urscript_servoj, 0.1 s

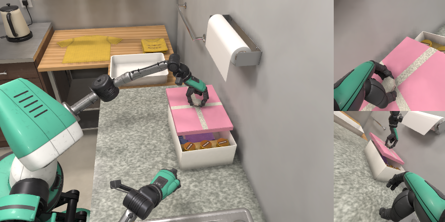R joints 125 68 -76 109 111 -55 -8, 575 -148 119, 22 27 -94, 58 74 35, 54, tips 15 12 124, 24 81 126, 7 81 125, -10 40 66, -21 39 60. L joints 138 26 -92 40 94 -77 7, 761 239 164, -1 -1 -100, -99 14 0, 24, tips 15 -27 123, 24 -67 125, 6 -65 124, -10 -43 56, -22 -42 51. Torso joints 74. Base. Camera 508 -664 890, 10 76 -64, 99 -13 0
servoj([2.1752, 1.1795, -1.3342, 1.9095, 1.9288, -0.9579, -0.1407]) # right
rq_move(112) # right
set_thumb([0.015, 0.012, 0.124]) # right
set_index([0.024, 0.081, 0.126]) # right
set_middle([0.007, 0.081, 0.125]) # right
set_ring([-0.010, 0.040, 0.066]) # right
set_little([-0.021, 0.039, 0.060]) # right
servoj([2.4149, 0.4537, -1.6078, 0.6998, 1.6492, -1.3491, 0.1251]) # left
rq_move(191) # left
set_thumb([0.015, -0.027, 0.123]) # left
set_index([0.024, -0.067, 0.125]) # left
set_middle([0.006, -0.065, 0.124]) # left
set_ring([-0.010, -0.043, 0.056]) # left
set_little([-0.022, -0.042, 0.051]) # left
set_torso([0.074])
set_base([0.000, 0.000, 0.0000])

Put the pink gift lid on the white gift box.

set_middle([0.007, 0.080, 0.125]) # right
set_ring([-0.010, 0.041, 0.065]) # right
set_little([-0.022, 0.040, 0.059]) # right
servoj([2.4111, 0.4245, -1.6013, 0.7137, 1.6342, -1.3474, 0.1726]) # left
rq_move(231) # left
set_thumb([0.018, -0.050, 0.116]) # left
set_index([0.022, -0.053, 0.121]) # left
set_middle([0.005, -0.056, 0.121]) # left
